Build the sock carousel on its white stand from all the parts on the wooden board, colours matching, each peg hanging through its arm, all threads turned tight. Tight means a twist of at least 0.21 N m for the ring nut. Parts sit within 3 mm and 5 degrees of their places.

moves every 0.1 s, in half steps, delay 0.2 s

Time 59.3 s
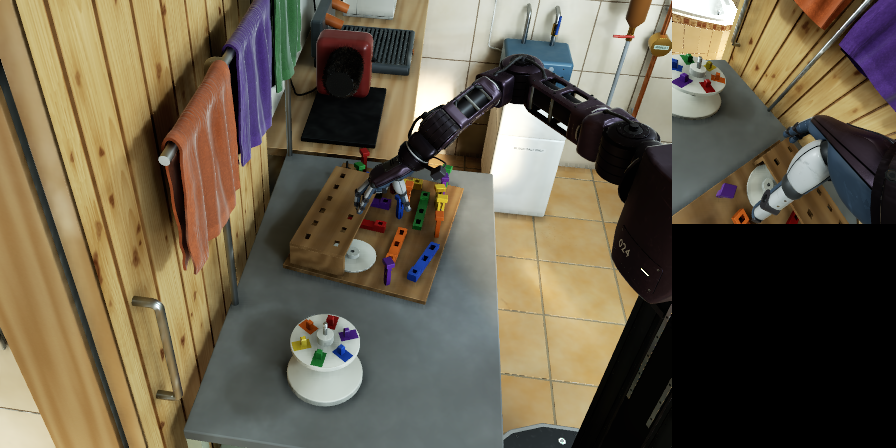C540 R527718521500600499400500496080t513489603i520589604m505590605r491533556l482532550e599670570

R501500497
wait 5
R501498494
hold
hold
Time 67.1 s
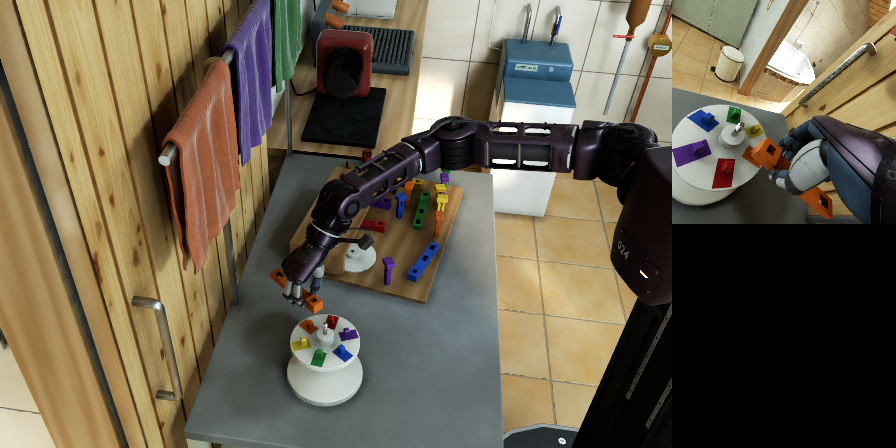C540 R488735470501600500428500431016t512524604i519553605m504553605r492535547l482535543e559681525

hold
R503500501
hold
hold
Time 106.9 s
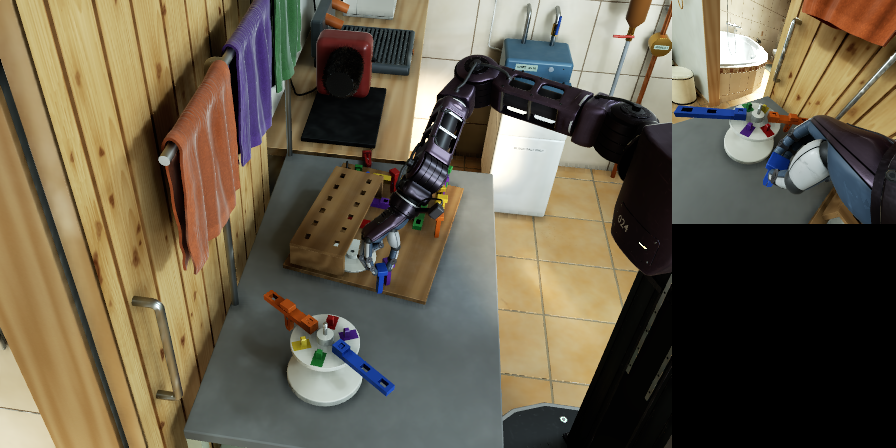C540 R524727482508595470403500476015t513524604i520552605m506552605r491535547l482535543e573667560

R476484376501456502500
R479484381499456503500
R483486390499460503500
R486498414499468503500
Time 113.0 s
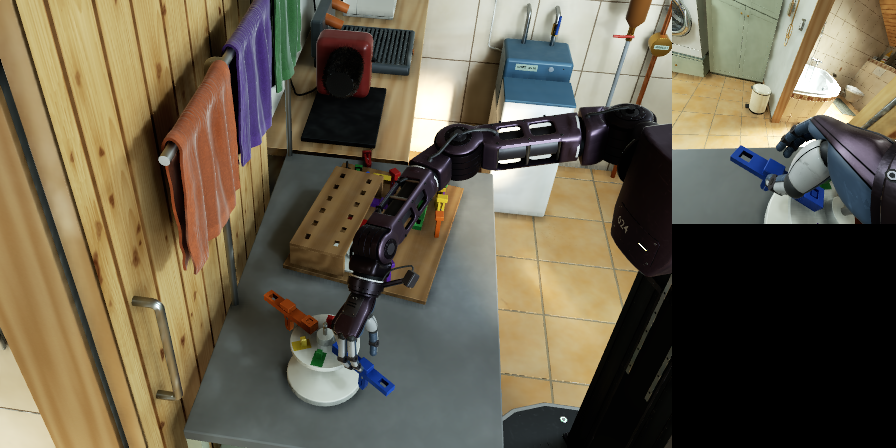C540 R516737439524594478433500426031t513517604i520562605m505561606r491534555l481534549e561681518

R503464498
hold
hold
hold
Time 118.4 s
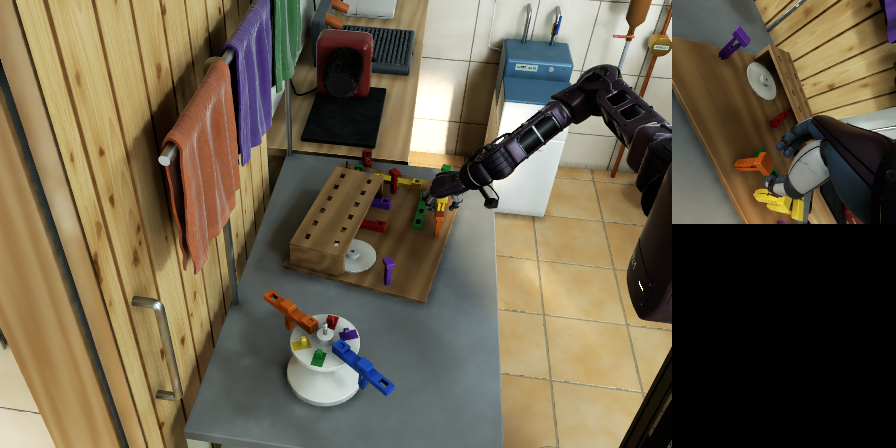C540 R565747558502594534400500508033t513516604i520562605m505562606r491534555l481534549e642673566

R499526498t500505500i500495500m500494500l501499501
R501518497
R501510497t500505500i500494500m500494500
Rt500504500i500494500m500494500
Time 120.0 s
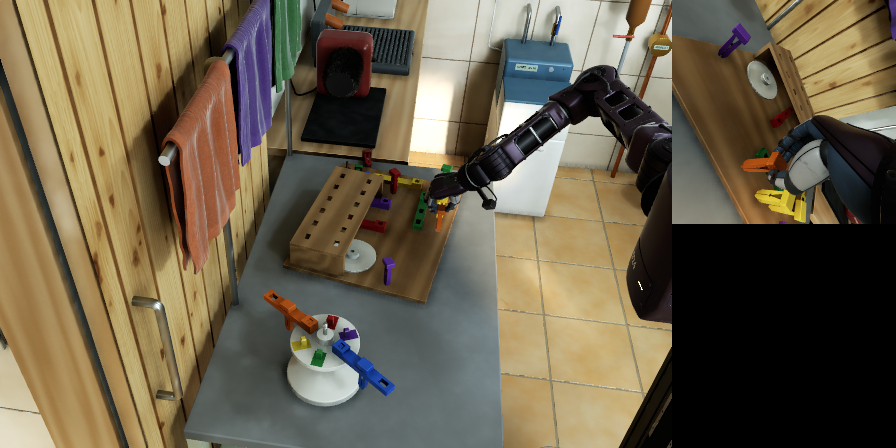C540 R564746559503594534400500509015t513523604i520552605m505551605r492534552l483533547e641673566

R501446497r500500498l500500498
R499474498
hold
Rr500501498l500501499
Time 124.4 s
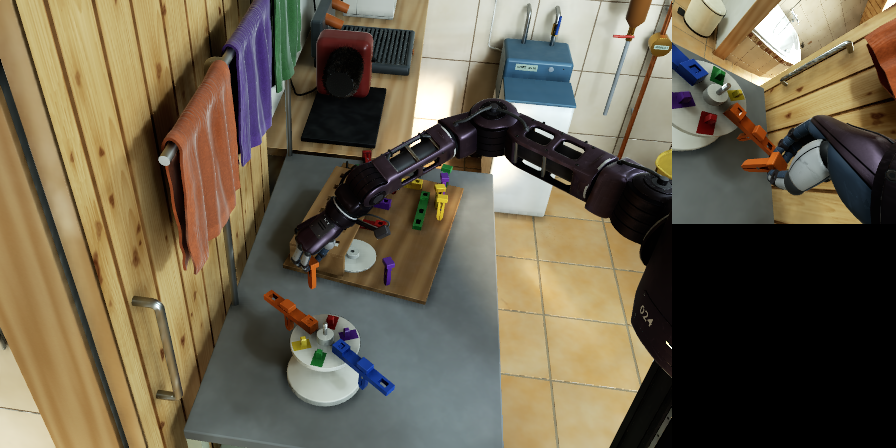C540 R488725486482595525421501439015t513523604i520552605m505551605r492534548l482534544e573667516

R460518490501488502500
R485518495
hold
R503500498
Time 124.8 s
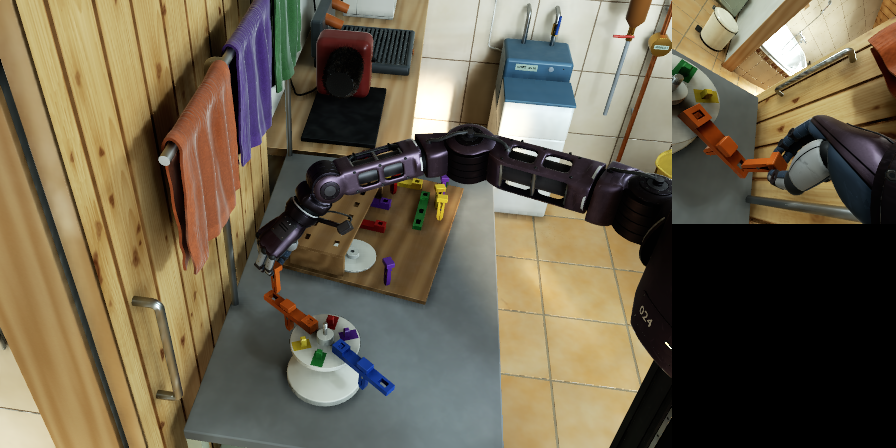C540 R472725483479595521430500429015t513523604i520552605m505551605r492534548l482534544e562672501

hold
hold
hold
hold
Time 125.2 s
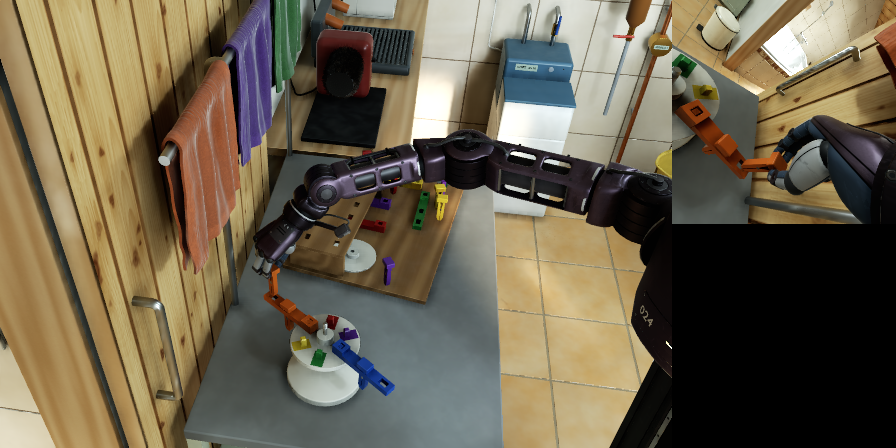C540 R472726482478595522430500428015t513523604i520552605m505551605r492534548l482534544e561673500

R506496498
hold
hold
hold
hold
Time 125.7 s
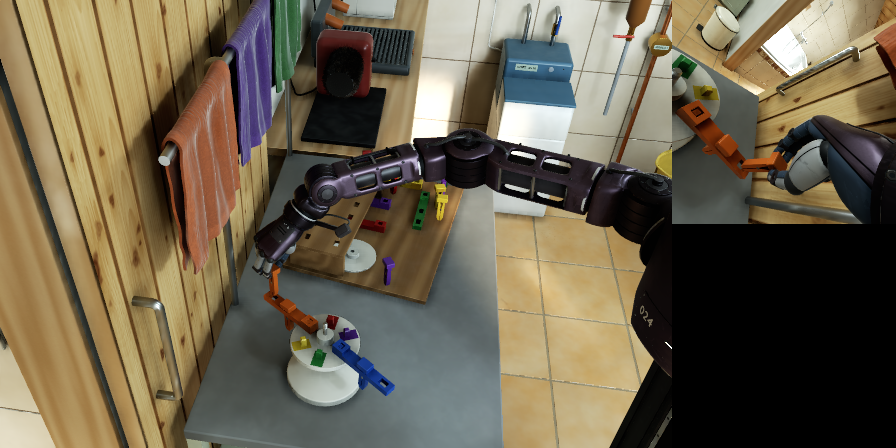C540 R472726483478595522430500429015t513523604i520552605m505551605r492534548l482534544e561673500

R501500497500498500500
R498502497500496500500
R498506497
R501508497
R503508498
R504508500
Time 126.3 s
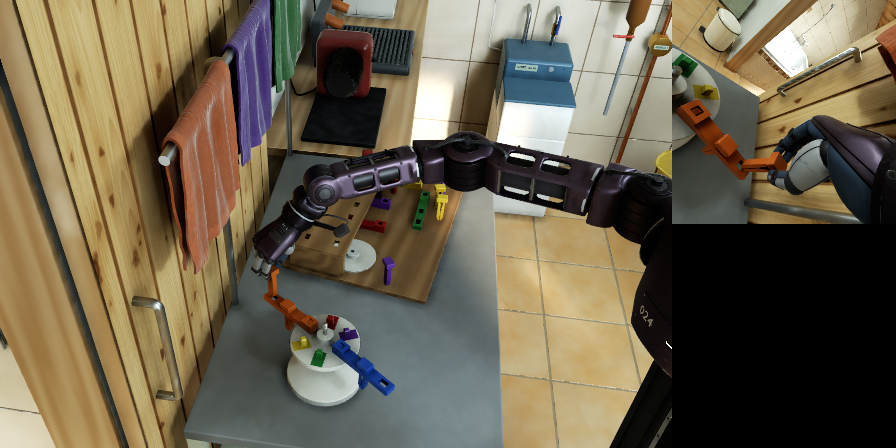C540 R471727482478595521431500427015t513523604i520552605m505551605r492534548l482534544e561674499

R504508500
R503510498
R503508498
R503508498
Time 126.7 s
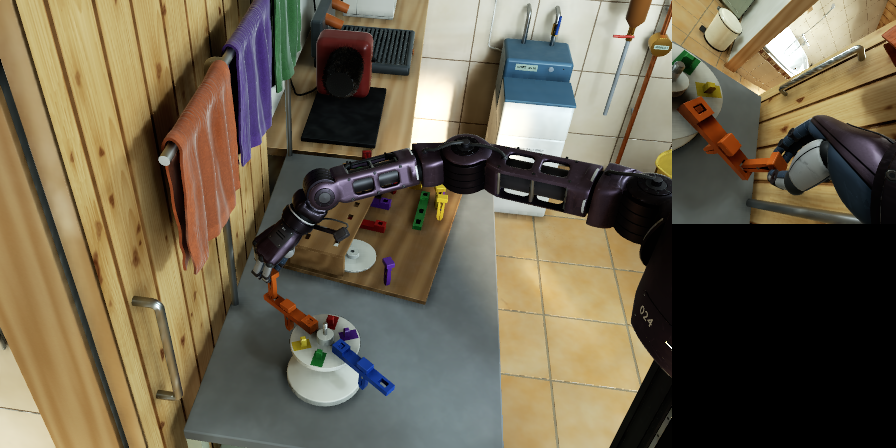C540 R471729482478595521431500427015t513523604i520552605m505551605r492534548l482534544e561675498

R503504498
hold
hold
R503514498
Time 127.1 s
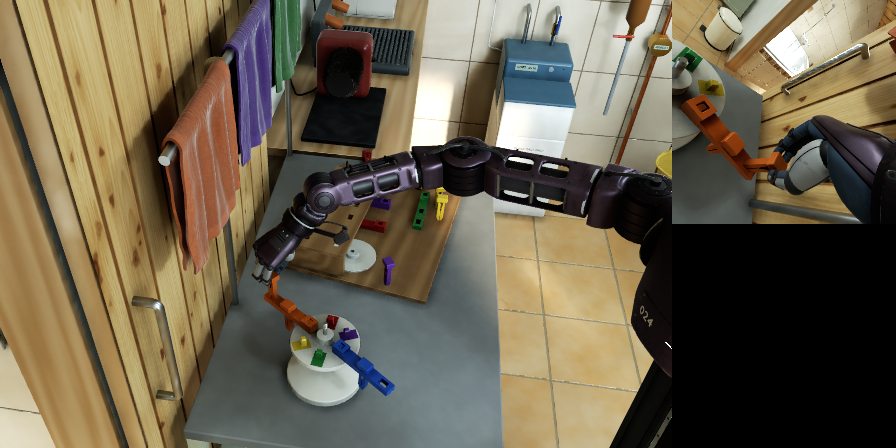C540 R471731482478595521431500427015t513523604i520552605m505551605r492534548l482534544e560676498

R503532498
R505544497
R505542497
R503536498
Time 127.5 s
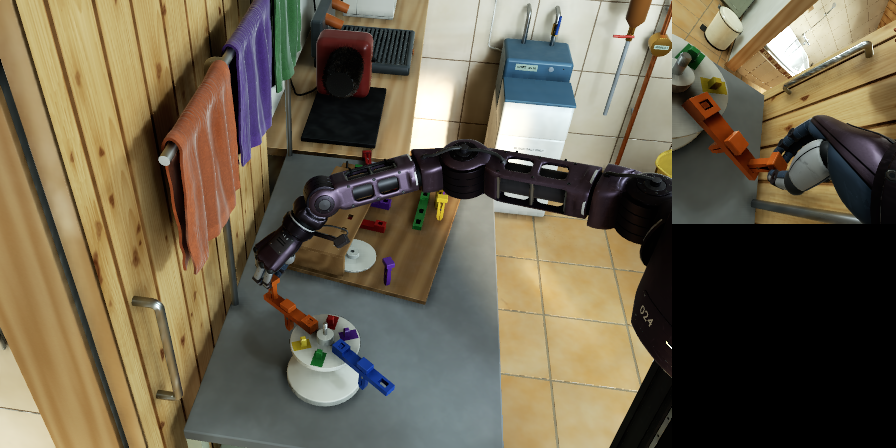C540 R471734482478595521431500427015t513523604i520552605m505551605r492534548l482534544e560678498

R503528498
R503518498
R503508498t500511497i499495498m500494498r500501499l500501499
Rt500504499i500498499m500498499l500501500
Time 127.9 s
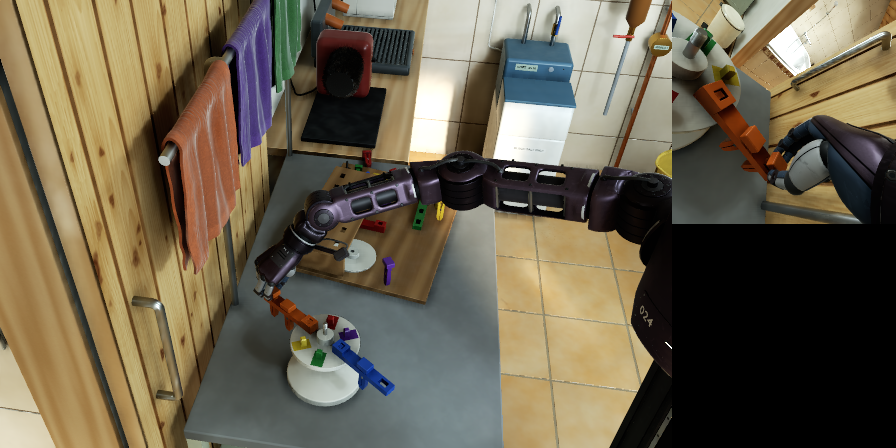C540 R472741482478595521431500427015t513523604i520552605m505551605r492534548l482534544e560682495

R503500498t500499500i500501500m500501500r500499500l500500501
Rt500497500i500503500m500503500r500499501l500499501
Rt500495500i500505500m500505500
Rt500493500i500508500m500509500r500500502l501499502
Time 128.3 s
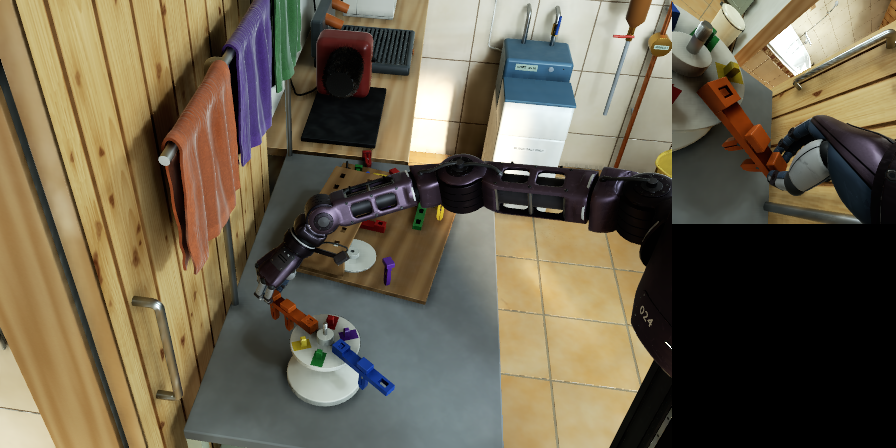C540 R472743482478595521431500427017t513522604i520552605m505552605r492535547l482535543e560683495

Rt500497500m500507500r500501504l501498502
Rr500500504l501499504
Rt500501500l500500503
hold
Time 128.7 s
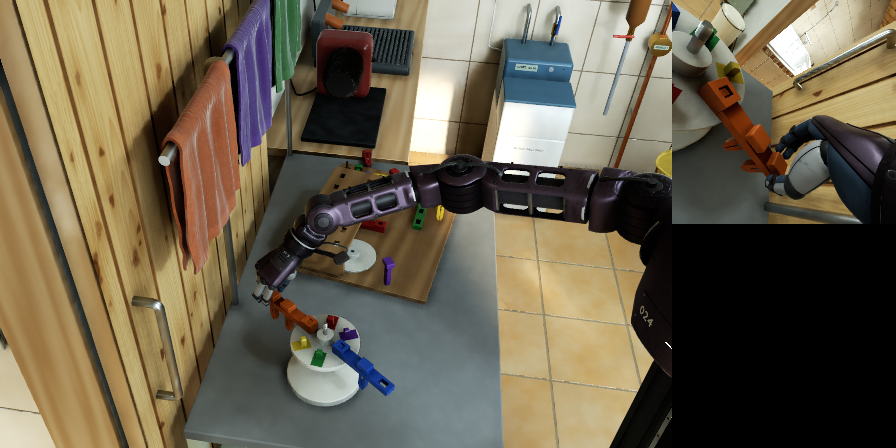C540 R472743482478595521431500427031t513517604i520560605m505560605r492534551l482533546e560683495

Rr500500502l500500502
hold
hold
R504482500r500500502
R504468500t500498500i500502500m500502500
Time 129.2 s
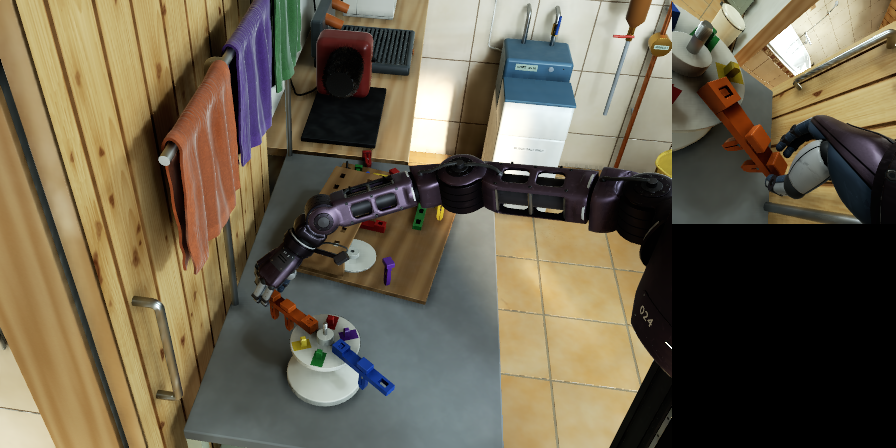C540 R472743482478595521431500427031t513517604i520561605m505561605r492534554l482532549e560683495

R503458498
R503462498e498472508
R503476498502500499500e497480502
hold
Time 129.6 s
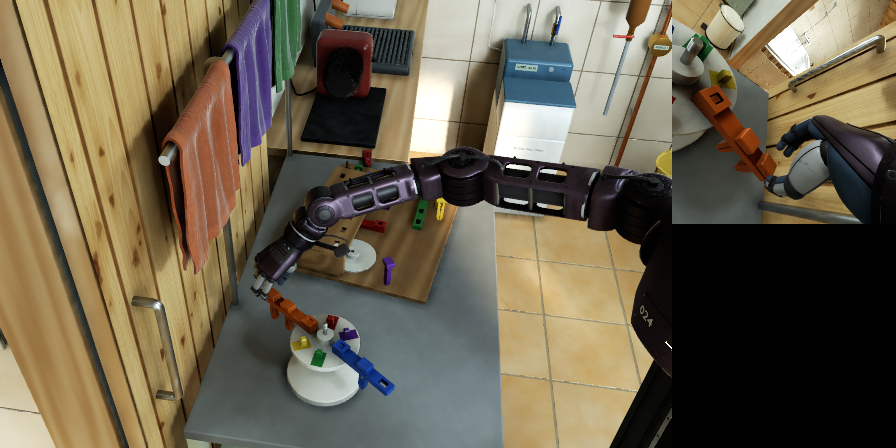C540 R472737482478595521431500427034t513516604i520563605m505563606r492534556l482532550e560680497

hold
hold
hold
B499497496
B498489484
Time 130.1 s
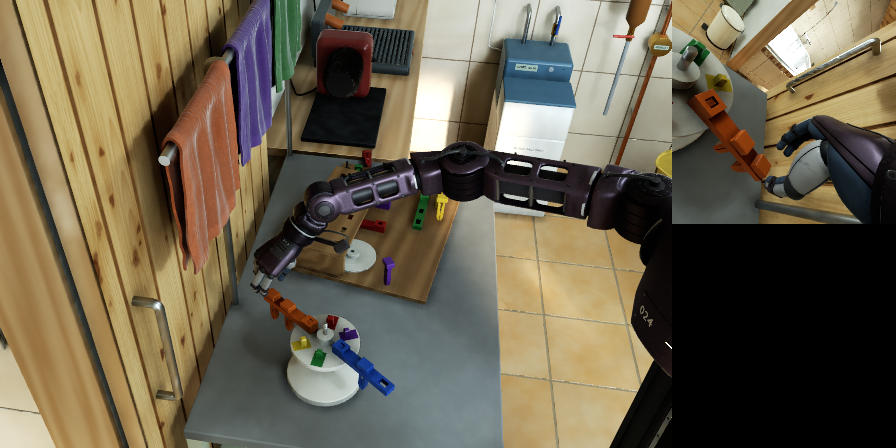C540 R472736482478595522431501427035t513516604i520563605m505563606r492534556l482532550e560678497

B495478468
B492467451
B488458439
B487453430
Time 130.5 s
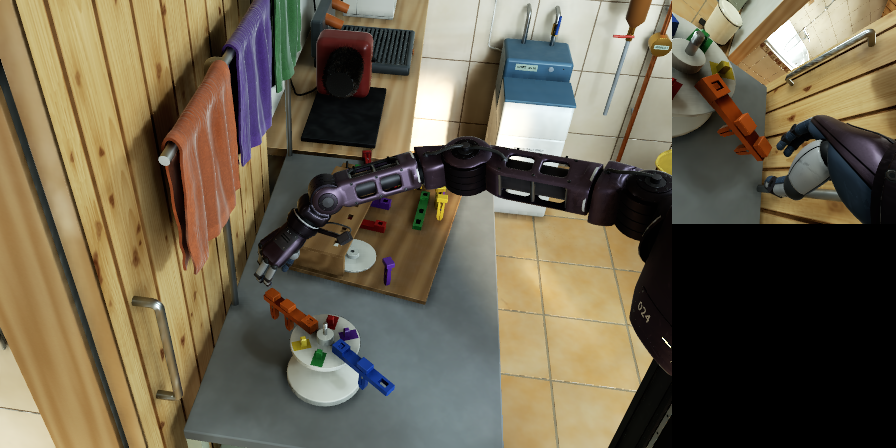C540 R475735497480595524427501432035t513516604i520563605m505563606r492534556l482532550e566678512

B486451428
B487453429
B488458438
B491466449
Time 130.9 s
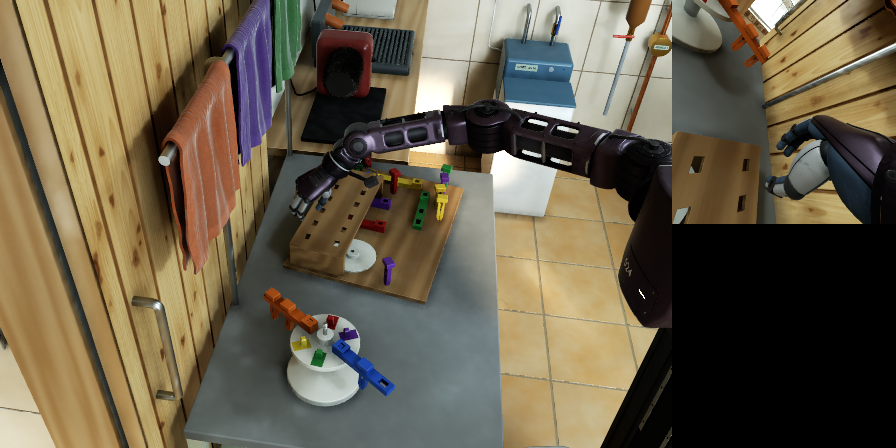C540 R491736546484595526416501445035t513516604i520563605m505563606r492534556l482532550e581678540

B494476464
B497488482
hold
hold
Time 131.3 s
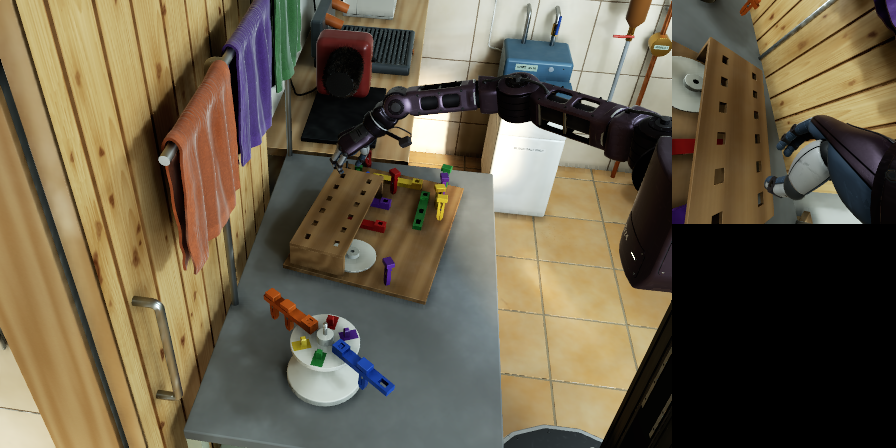C540 R513736586488595528409500459035t513516604i520563605m505563606r492534556l482532550e601678567

hold
hold
hold
hold
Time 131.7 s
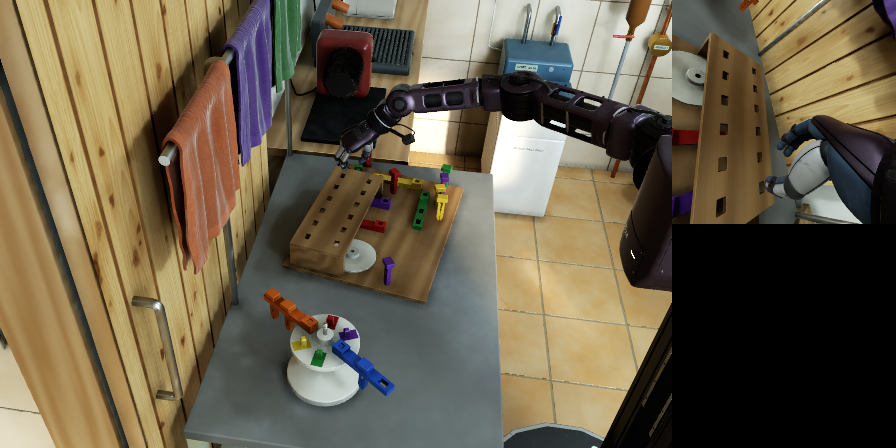C540 R513735585488595529409501459035t513516604i520563605m505563606r492534556l482532550e600678566

hold
hold
R510500501497514499500
R518502510497530499500
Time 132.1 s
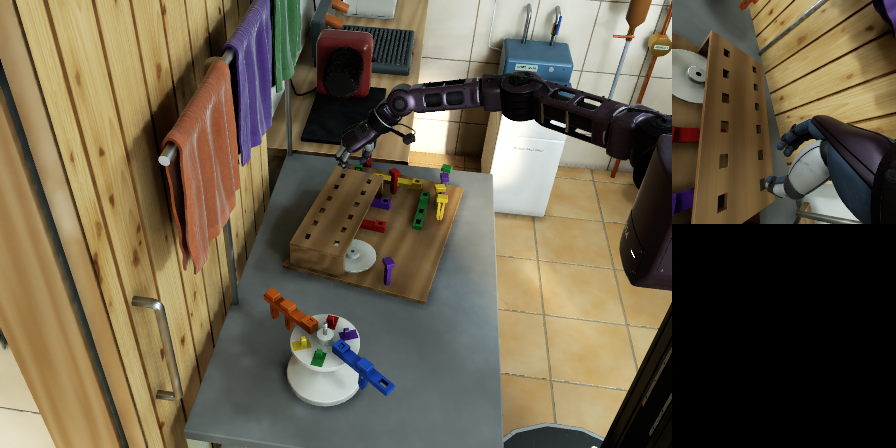C540 R513736586488595529409501459035t513516604i520563605m505563606r492534556l482532550e601678566

R530502517494546499500
R534502521493558500500
R537504521490566499500
R538504523490570499500
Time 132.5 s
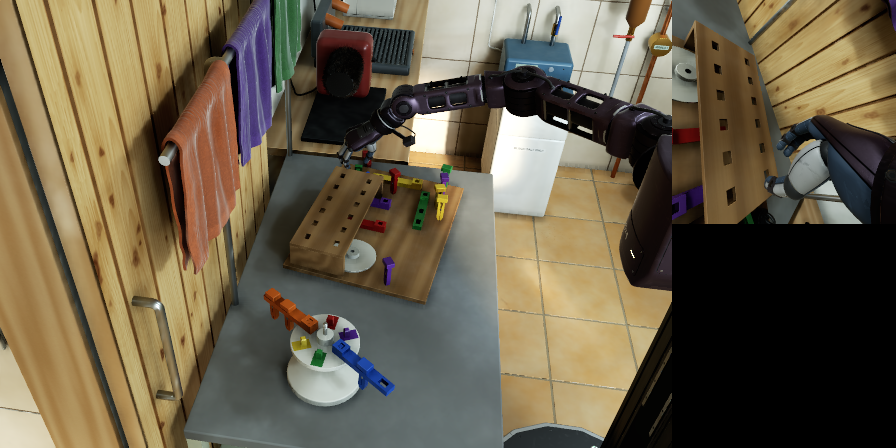C540 R516736588494596528403501475035t513516604i520563605m505563606r492534556l482532550e603675569

R539504525489572502500
R542506525490574504500e510482508
R542506525492574505500
R541504524492572505500
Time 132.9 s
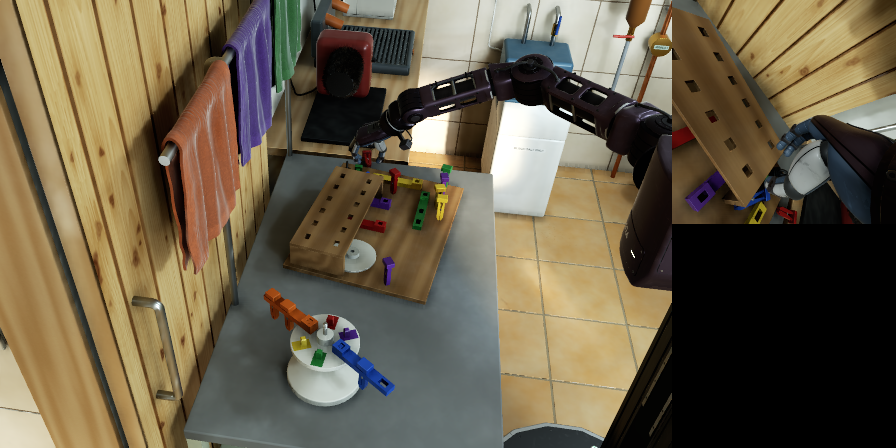C540 R524737593505597522402501520035t513516604i520563605m505563606r492534556l482532550e607671572

R542506525492572505500
R543506527493572507500
R543506527493572507500
R541506524495570508500e499502498
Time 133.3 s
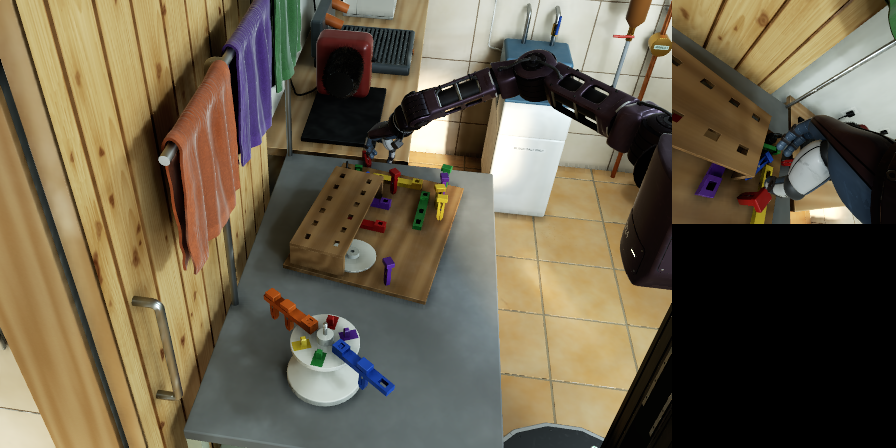C540 R533739598511599511427500568035t513516604i520563605m505563606r492534556l482532550e609670573

R541506524496572509500e495502496
R541506524496572509500e490504495
R544506524496572509500
R544510524499570510500
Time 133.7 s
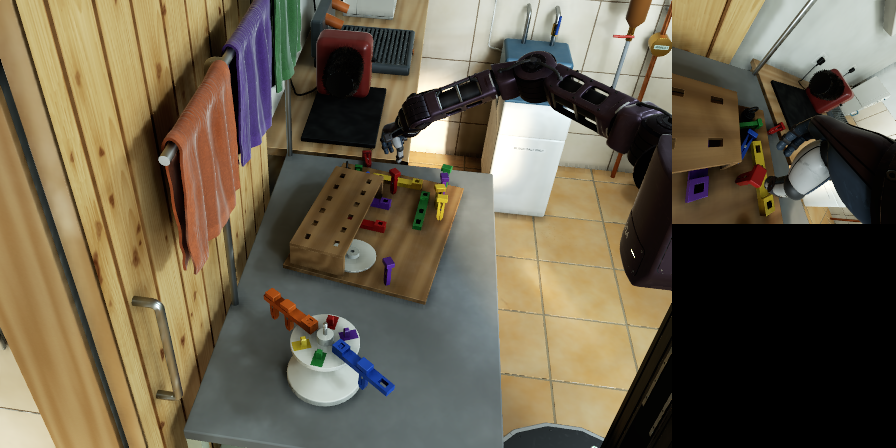C540 R540741603509600504461500592035t513516604i520563605m505563606r492534556l482532550e608670573

R543524523501568509500
R537544521503562508500
R527566513500542504500
R516578506502524503500
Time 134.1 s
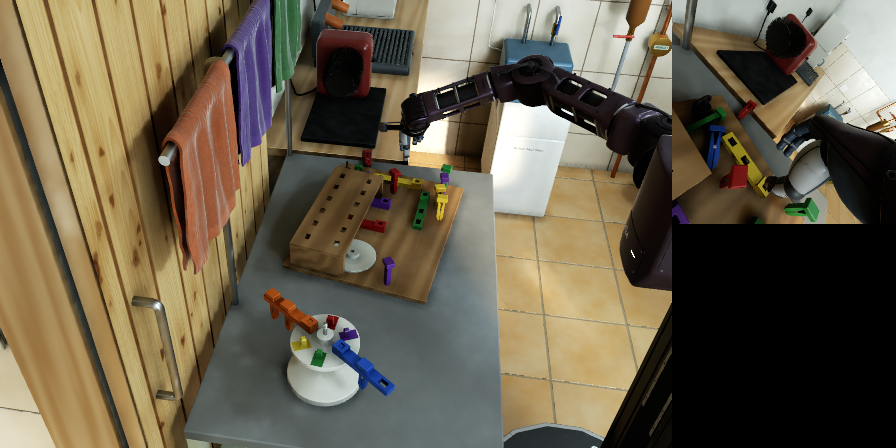C540 R549745608502600499514500599035t513516604i520563605m505563606r492534556l482532550e606674571

R507574500
R503556498
R501530497500500500500
R501510497
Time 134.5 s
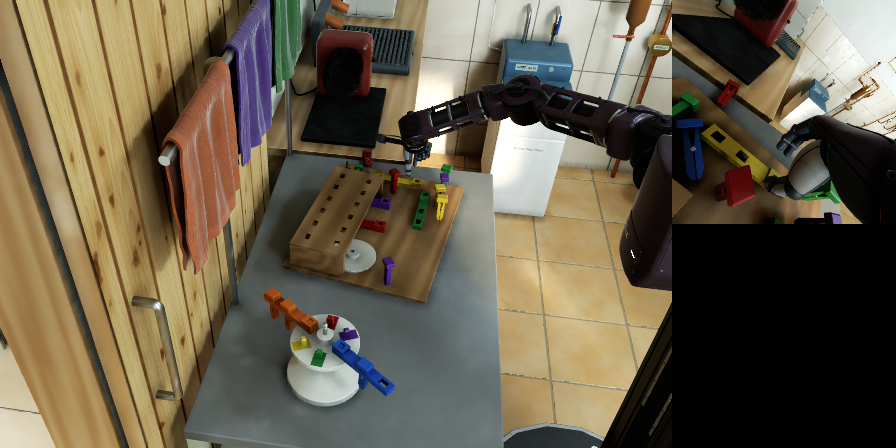C540 R552759610500600500529500596035t513516604i520563605m505563606r492534556l482532550e602684566

hold
hold
R503510498
R504522495
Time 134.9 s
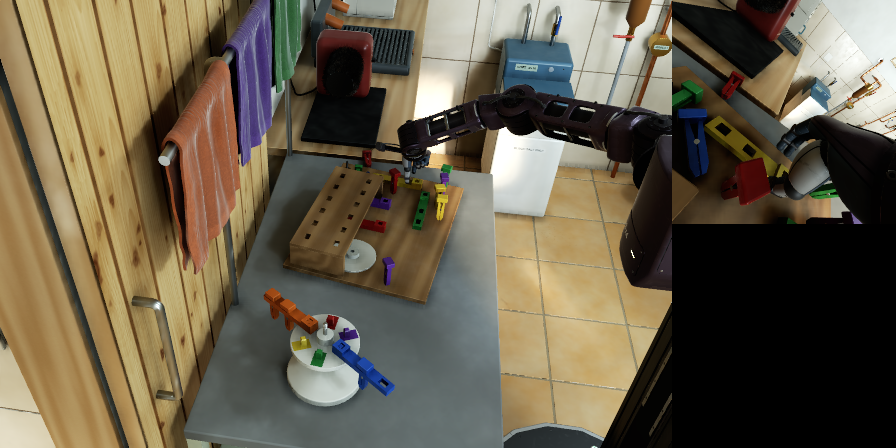C540 R551762610500600500529500596035t513516604i520563605m505563606r492534556l482532550e601686566

R504528495
R502522496t500505500i500495500m500494500
R502514499
R501508497t500505500i500495500m500494500
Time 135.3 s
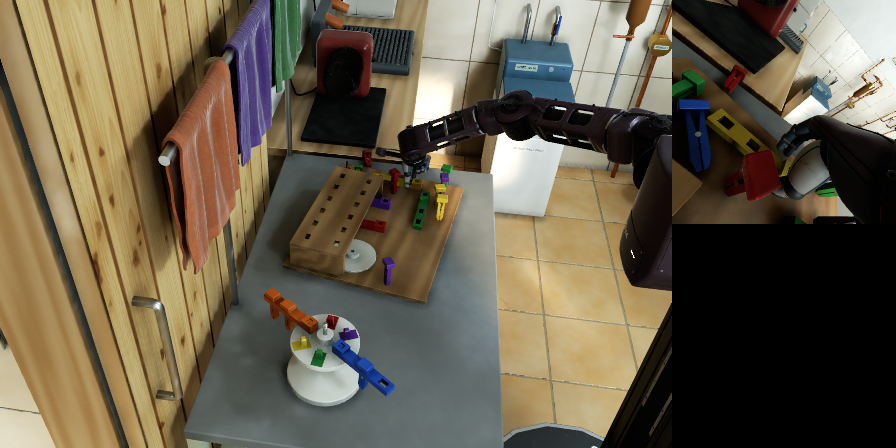C540 R552766610500600500530500596033t513516604i520562605m505562606r492534556l482532550e601689564

R502502499t500504500i500495500m500494500
Rt500503500i500495500m500494500
Rt500503500i500495500m500494499
Rt500499500i500495500m500499499
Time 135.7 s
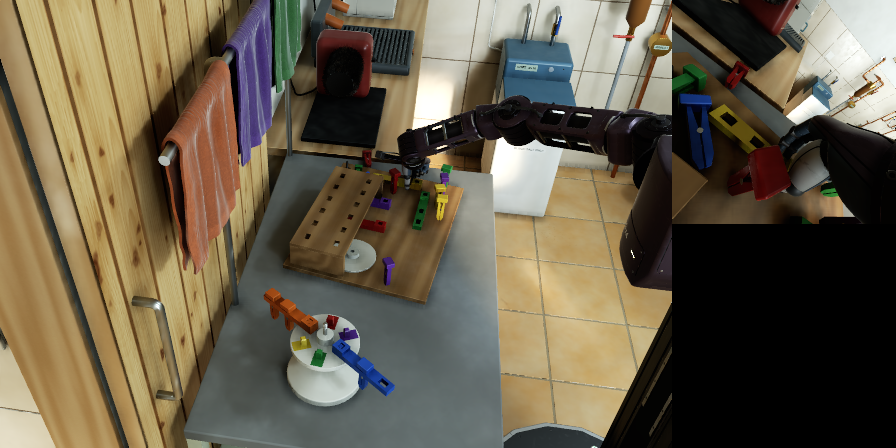C540 R552768610500600500529500596022t513521604i520556605m505555606r492534556l482532550e600691563

Ri500497500
Rt501512497i499496498m500494498r500500499
Rt502524493i498492497m499489496r500500497l500500498
R501484497t503531488i498488495m499486494l501500498
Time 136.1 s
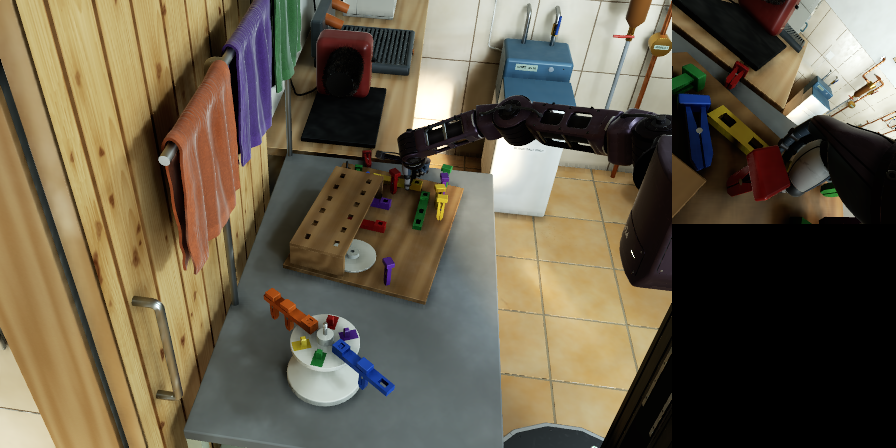C540 R552768610500600500529500596020t513520605i520552606m505553605r492534556l482532550e600691563

R501460497i498487495m499486493e509462518
R502426499i498485495m499485493r500500498l501501498
R503398498r500500498l500500498
R502386496r499500498l500500498
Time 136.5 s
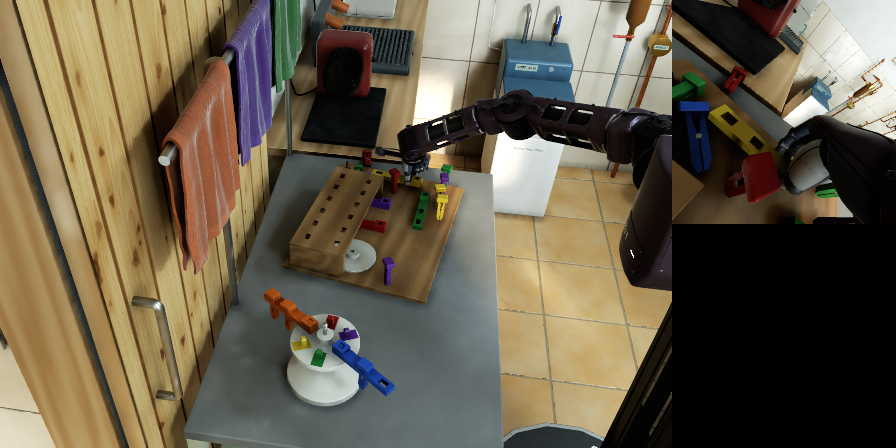C540 R552761610500600500529500596016t513524604i520553605m505552605r492534553l483533547e602684566

R502386496r499500498l500500498
R502402496
R501424497t502528488r500500498l500501498
R501450497
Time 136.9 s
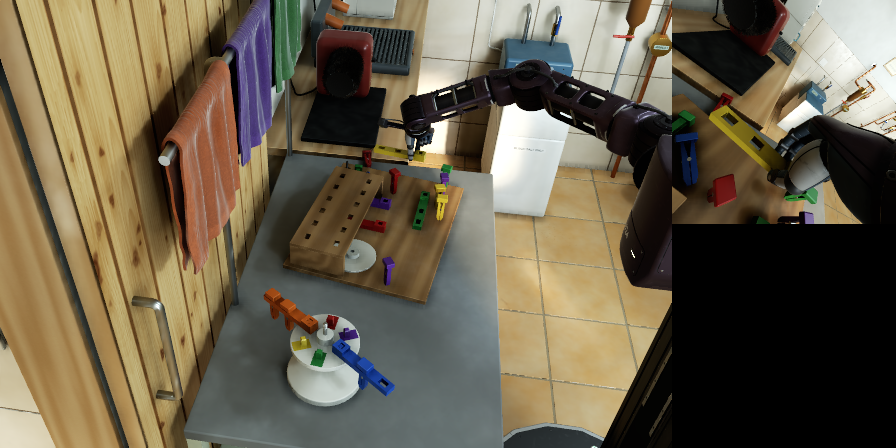C540 R552742610500600500529500596016t513523604i520553605m504552605r491534550l482533545e606674571

R501476497
Rr500501498l500501499
Re499492498
hold
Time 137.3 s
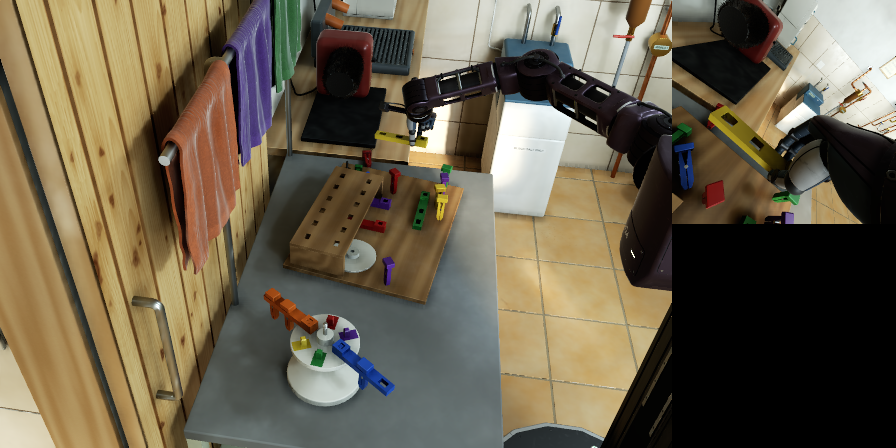C540 R552734610500600500529500596016t513523604i520553605m504552605r492534549l482534544e609669573

hold
B500501501
B501509506
B502523517
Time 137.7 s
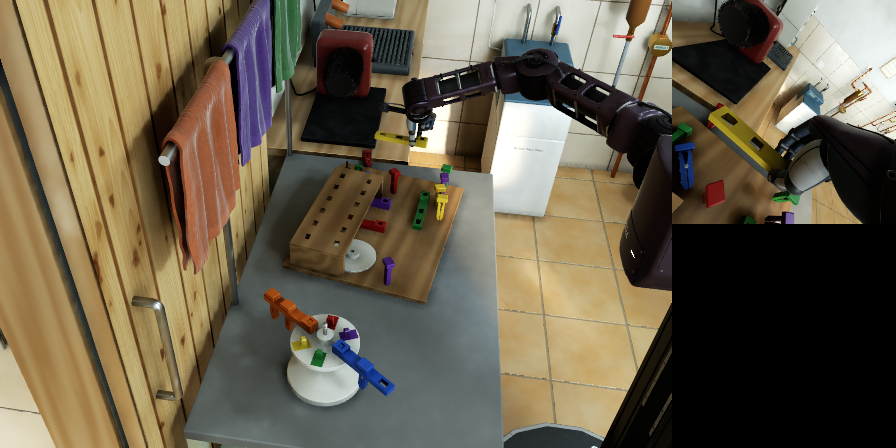C540 R552734610500600500529500596016t513523604i520553605m504552605r492535547l482535543e609669573

Rt502528488m501485493r500501499 B503539528
B504551538
B504558542
B504559543
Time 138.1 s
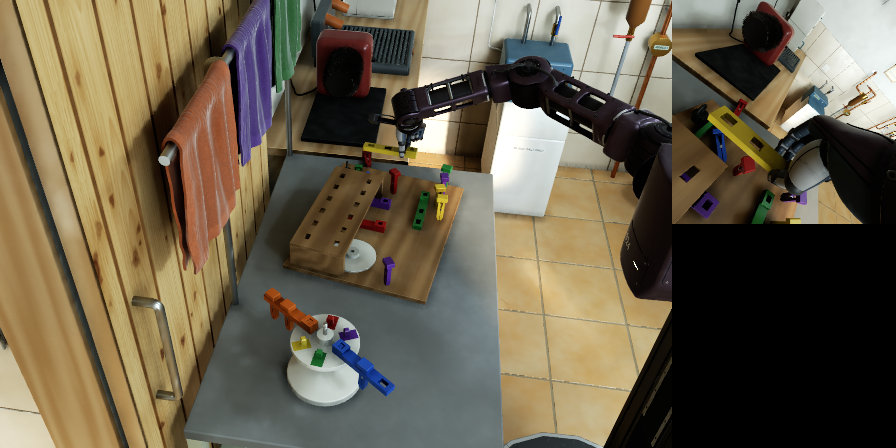C540 R542734594500600500524500597016t513523604i520552605m506552605r492535547l482535543e603668563

B503552538
B503541530
B502526519
B502513510
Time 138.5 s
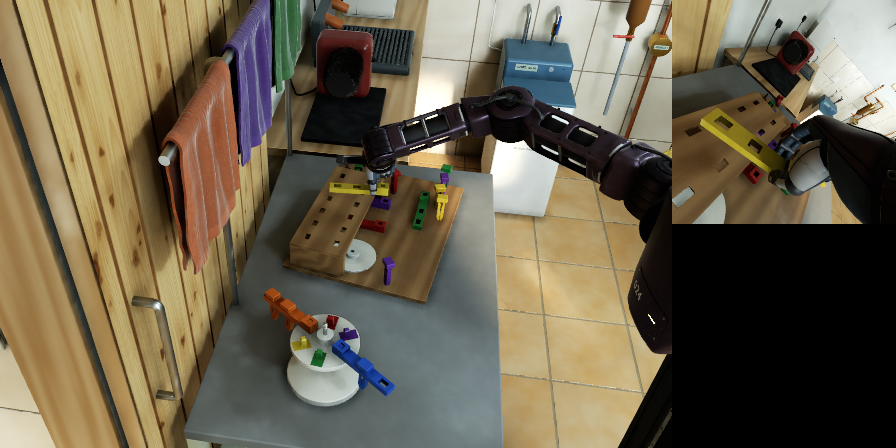C540 R523734555500600501513499599016t512523604i520551605m507552605r492536547l482535543e587668532

B503512510
B507523519
R500496493500498500500 B512539531
Rt505529488i497487495m497484492 B515551540
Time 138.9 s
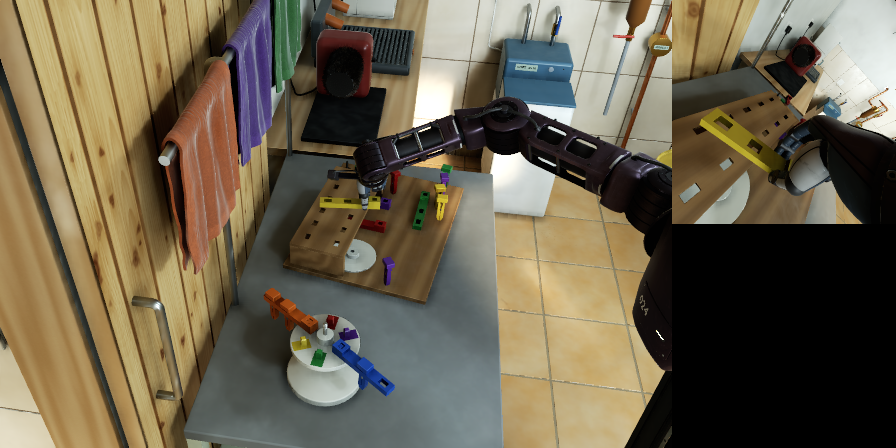C540 R518735545500600500509500600016t512523604i520551605m507552605r492536547l482535543e582669521

B516558544
B515557544
B514549538
B510536529
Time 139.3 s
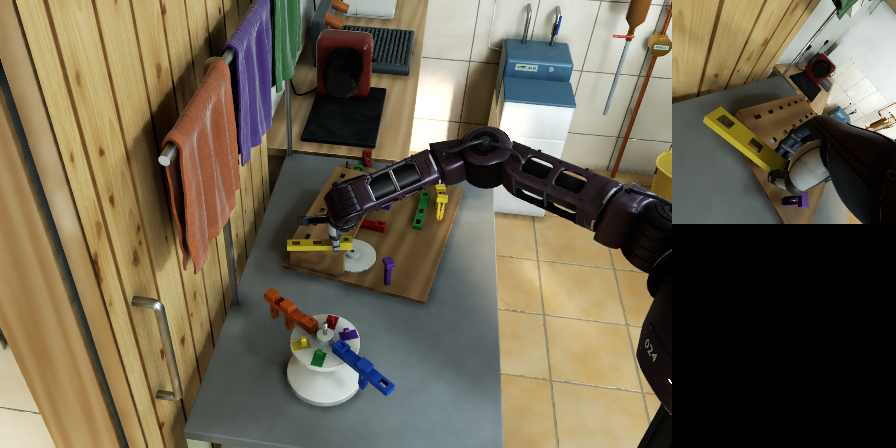C540 R499733500500600500495500600016t513523604i519552605m507552605r492536547l482535543e565668486

B506520516
hold
hold
hold
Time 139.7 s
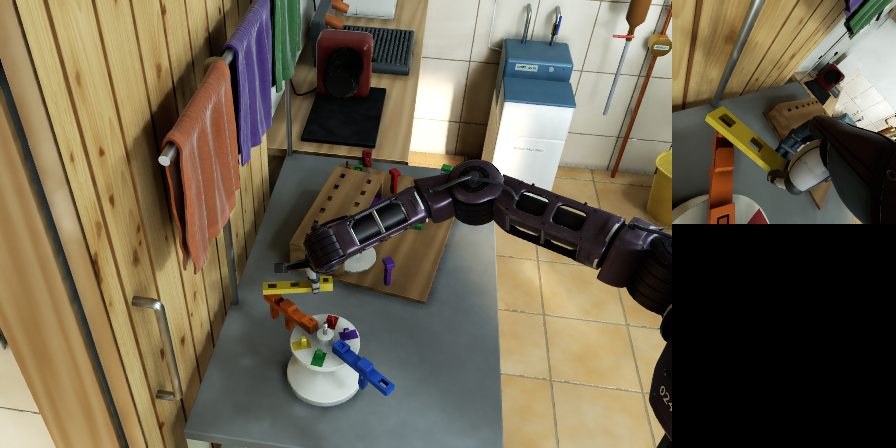C540 R493733481500600500490500599016t513523604i519552605m507552605r492536547l482535543e560668470

hold
R501496490
hold
hold
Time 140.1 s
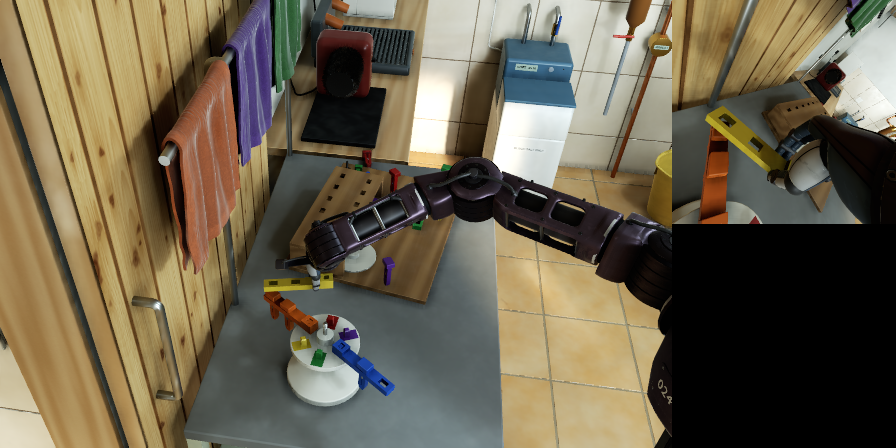C540 R493734483500600500490500599016t513523604i519552605m507551605r492536547l482535543e560668471

hold
hold
hold
hold
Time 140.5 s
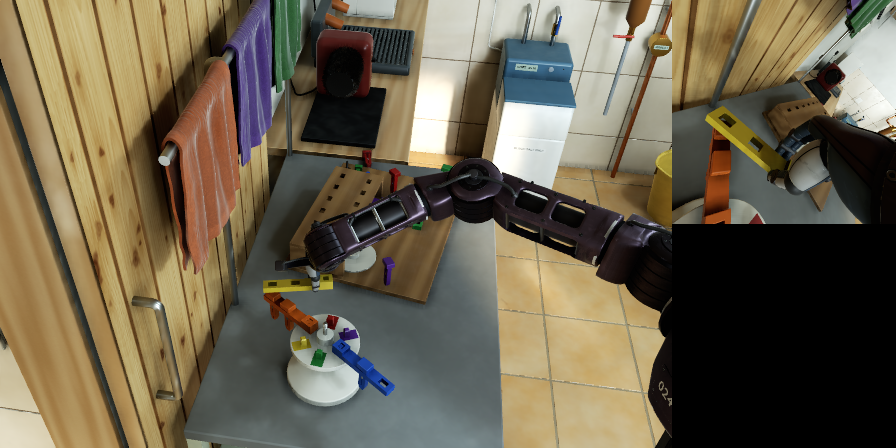C540 R493734483500600500490500599016t513523604i519552605m507551605r492536547l482535543e560668471

R495498473500496500500e490494485
R485498446500492500500e481492470
R473498413500486500500e469492451
R468498397500484500500
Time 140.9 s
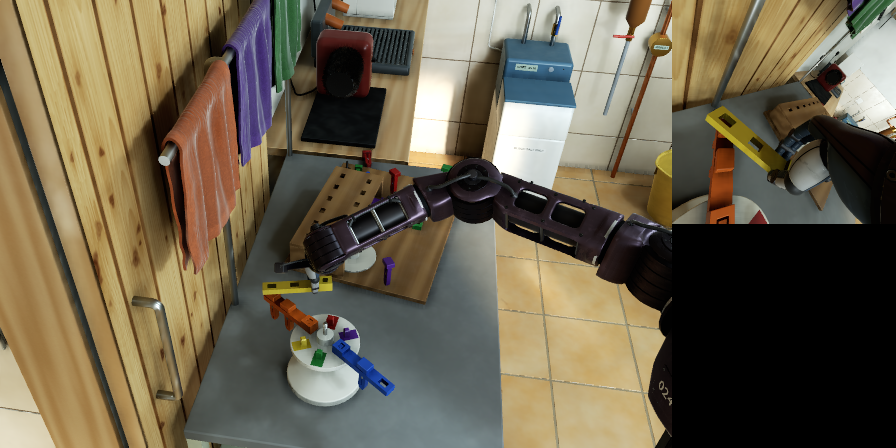C540 R492734480500600500488500599016t513523604i519552605m507551605r492536547l482535543e559668470

R466496391500482500500e468494435
R470500401500484500500e469496432
R480512427501488502500
R487524454501492502500
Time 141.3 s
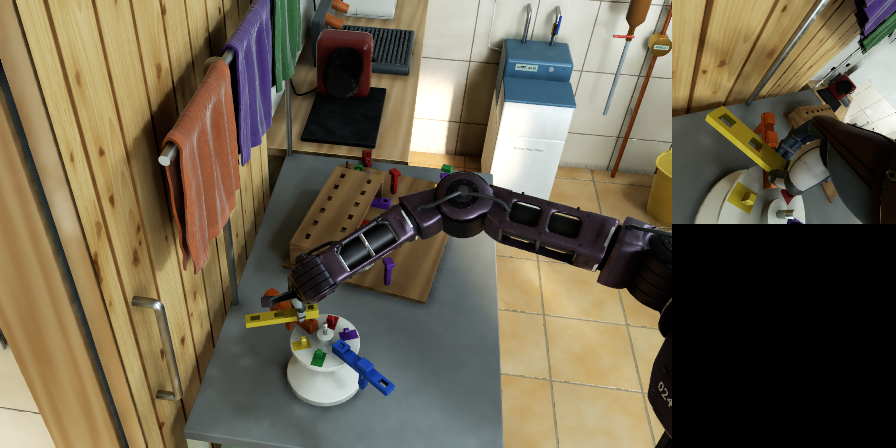C540 R485734461501600500478500597016t513523604i519552605m507551605r492536547l482535543e553667459

R497522481
R500508493498498501500
hold
Ri499488495m498484491
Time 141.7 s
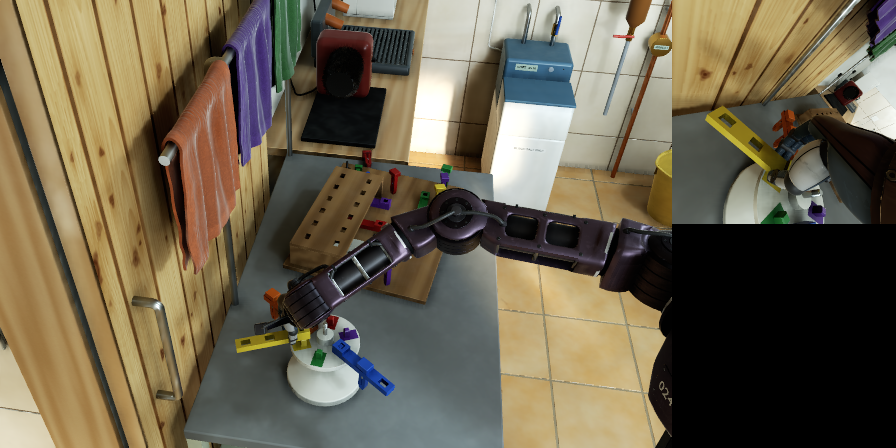C540 R482738453500600500473500596016t513523604i519552605m507551605r492536547l482535543e549669451

hold
R503498501503500501500
R505500504504498502500t503529488i498489496m495483491
R505502504504496502500
